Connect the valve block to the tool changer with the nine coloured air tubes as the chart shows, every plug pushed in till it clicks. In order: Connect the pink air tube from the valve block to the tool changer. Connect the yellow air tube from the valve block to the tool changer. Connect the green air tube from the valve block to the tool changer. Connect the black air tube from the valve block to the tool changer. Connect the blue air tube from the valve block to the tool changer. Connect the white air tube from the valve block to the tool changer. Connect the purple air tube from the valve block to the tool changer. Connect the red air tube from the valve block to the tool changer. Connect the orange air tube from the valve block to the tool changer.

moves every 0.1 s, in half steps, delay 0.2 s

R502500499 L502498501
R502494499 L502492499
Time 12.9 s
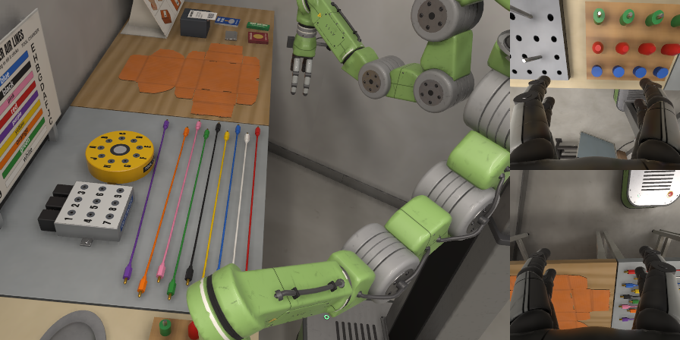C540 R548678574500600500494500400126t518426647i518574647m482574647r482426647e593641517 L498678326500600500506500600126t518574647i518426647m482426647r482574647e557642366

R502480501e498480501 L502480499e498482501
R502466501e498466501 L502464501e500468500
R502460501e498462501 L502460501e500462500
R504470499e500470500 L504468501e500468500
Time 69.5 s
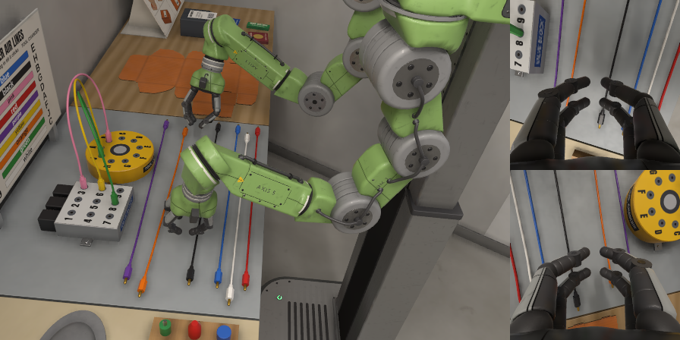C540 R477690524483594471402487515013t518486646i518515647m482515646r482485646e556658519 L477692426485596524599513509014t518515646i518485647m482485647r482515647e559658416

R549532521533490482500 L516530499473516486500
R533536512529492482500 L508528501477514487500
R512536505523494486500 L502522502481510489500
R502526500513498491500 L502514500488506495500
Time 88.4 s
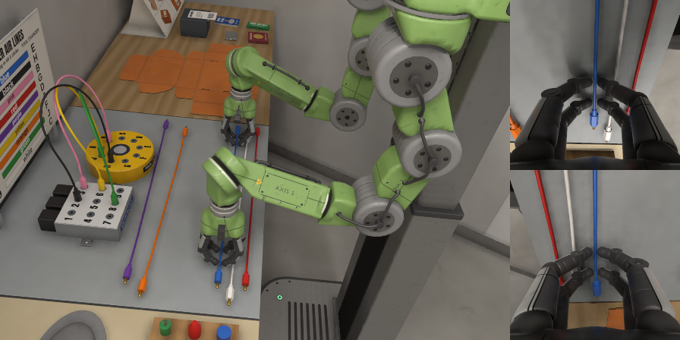C540 R503708532500600500400500506003t518491646i518510646m482511646r482491646e575664513 L495708420500600500600500495004t518509647i518489647m482490647r482511647e571659415

Rt500505500i500495500 Lt500495500m500505500r500495500
R498508498t500505500i500495500m500494500r500506500 Lt500493499i500507499m500506499r500494499
R498508498t500506499i500494499m500493499r500507499 L500510500i500508499m500507499r500493499
R498500498t500507499i500493499m500492499 L500502500t500496499m500508499r500492499
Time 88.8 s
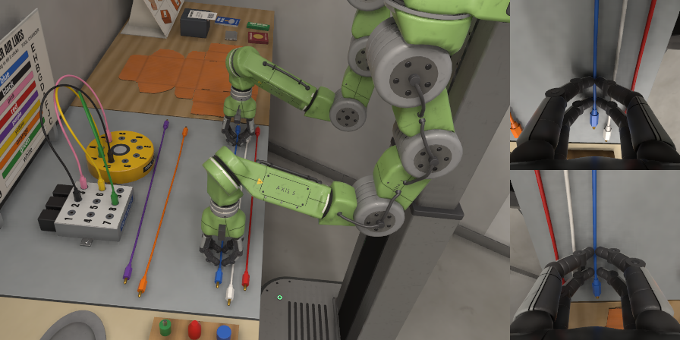C540 R502708532499600500400499506000t518493647i518508647m482509647r482491647e575664513 L495708420500600501600500495000t518507648i518492648m482491648r482509648e571659415

R498492498t500504498i500495498m500495498r500505498 L500492500t500495498i500506498m500505498r500495498
R498476498t500512494i500484492m500484492r500516492 L500478500t500487494i500517492m500516492r500484492
R500462500t500519489i500473485m500473485r500527485 L500464500t500480490i500527485m500526485r500473485
R504470500t500524487i500468480m500467480r500533480 L502472500t500476486i500533479m500532480r500467480
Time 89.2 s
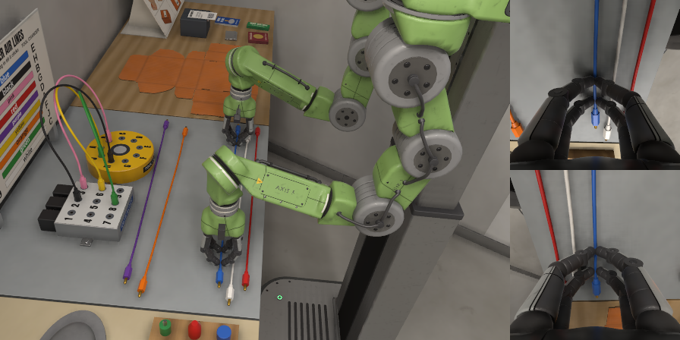C540 R502707531500600500400500506000t518493648i518508648m482509649r482491649e574664513 L495707420500600500600500495000t518505648i518493649m482492649r482509649e571658415

Ri500468481 L504488500i500532480
Rm500468481
hold
hold
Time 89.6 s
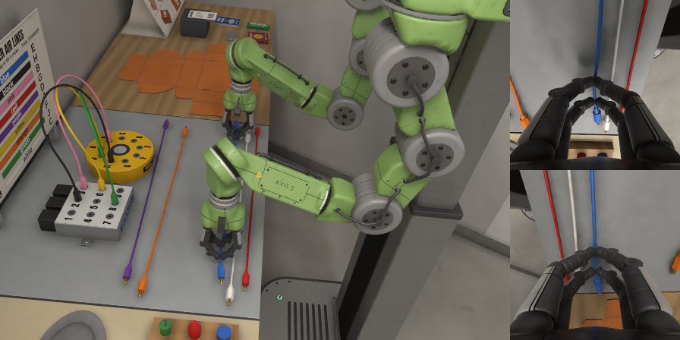C540 R502702531500600500400500506000t518494648i518507648m482508648r482493648e573663513 L495703420500600500600500495000t518503648i518493648m482493648r482508648e570657415

hold
hold
hold
R500486500494508504500 L482474501
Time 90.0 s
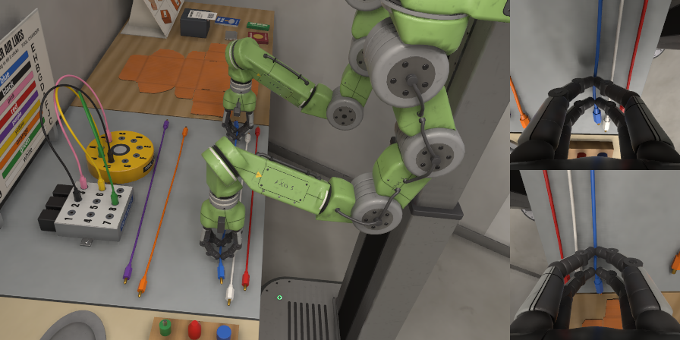C540 R502702531500600500400500506000t518494648i518507648m482508648r482493648e573663513 L495703420500600500600500495000t518503648i518493649m482493648r482508648e570657415

R496474502486514507500 L460450503
R494466502483520509500 L442438504502498502500
R492462503481524511500e498498500 L436440504504494502500e436462504
R488460501479524513500e496502500 L444452504512486507500e454468501
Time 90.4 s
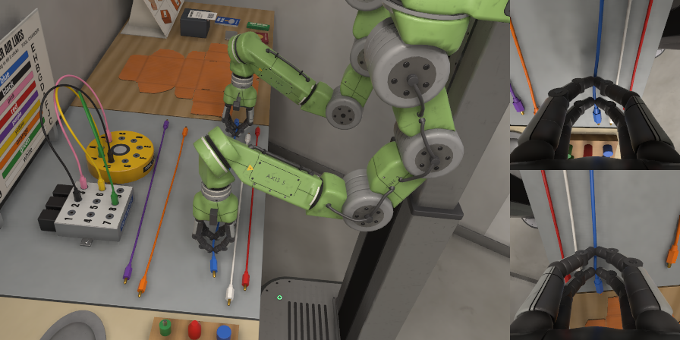C540 R501698532495600492401496515000t518494648i518507648m482508648r482493648e572662513 L488694421500600501600500495000t518503648i518493649m482493648r482508648e561654416

R484462499479524513500 L456470501519480511500
R480466495479524513500 L460480501523476515500
R475468490479524515500 L462482500525474514500
R469472488479524515500 L460484501525476516500r500469481
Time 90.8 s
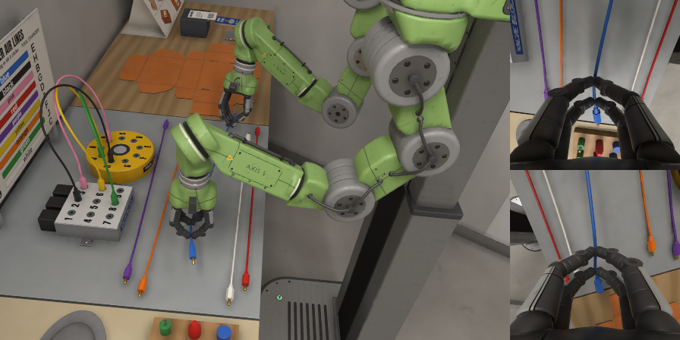C540 R497690531483596479406491534000t518495648i518507648m482508648r482493648e571662513 L476687422493599513599506509000t518503648i518493649m482493648r482508648e554650416

R465478488479522515500 L458486501523476517500
R463482486479522517500 L456486503523476519500
R463484484479522517500 L456488503523476519500
R463484484479522517500 L456488503525478518500
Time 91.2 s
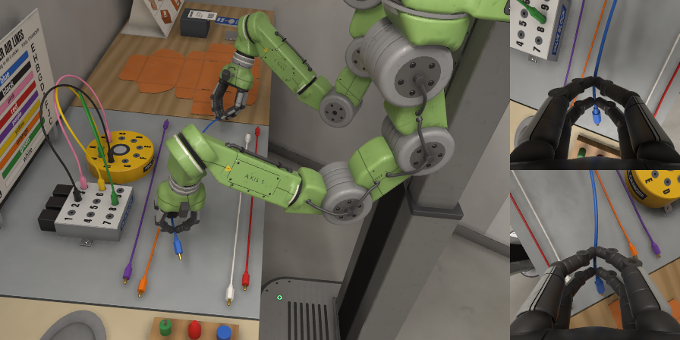C540 R489685528468589469415487551000t518497647i518506648m482508648r482493648e570662514 L467684423478594527595514529000t518503648i518493649m482493648r482507648e552652415

R461486484477520520500 L454488503525478518500
R461486482477520521500 L454488503525480520500
R459486483477518521500 L452488503525480522500
R457486483477518521500 L450488503525482522500m500530482
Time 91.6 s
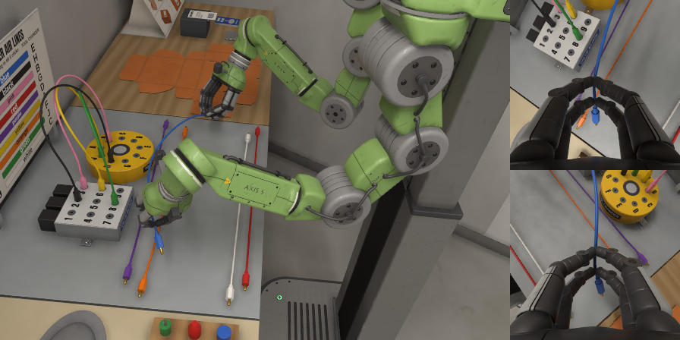C540 R480682524451578461426486565000t518496647i518507648m482508648r482493648e571663513 L456681424461584539587519546000t518503648i518493649m482494647r482506647e552653414

R457488481475516522500r500531481 L450488503525482522500
R455488481475516522500 L448488503527484522500
R455486481475514522500 L448488503527486522500
R453486479475512522500 L446488505527488522500
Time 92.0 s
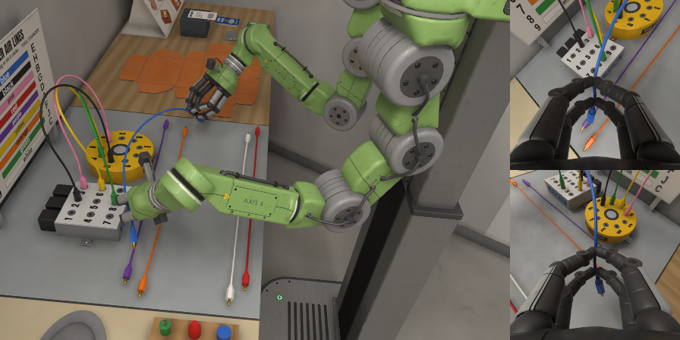C540 R469679520436563456436489576000t518496647i518507648m482508648r482494648e573664512 L444678424444568547577521561000t518503648i518493649m482494647r482506647e551655413

R453488479473512522500 L444488508530490524500
R453490479473510522500 L444490510532492524500
R452494477473508520500 L445492514531492522500
R450496473471508520500 L443496518531494520500
